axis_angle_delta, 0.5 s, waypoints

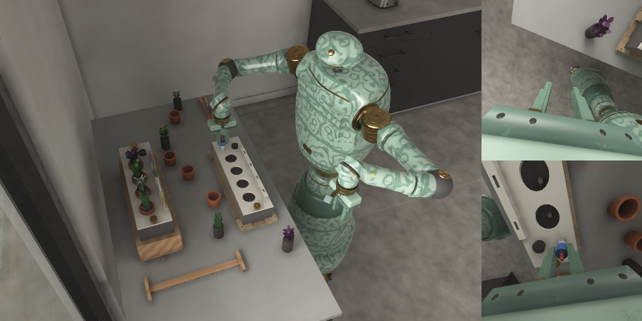R 463 -190 137, 0 -1 -100, 98 -19 0, 22. L 330 408 242, -1 0 -100, -5 -100 0, 38. Base. Camera 1076 1020 1438, -35 -60 -72, -87 50 0

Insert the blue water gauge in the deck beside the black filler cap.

right position: 0.0 0.0 -3.2; gripper: 0.0
left position: 0.0 0.0 0.0
base: 0.0 0.0 0.0
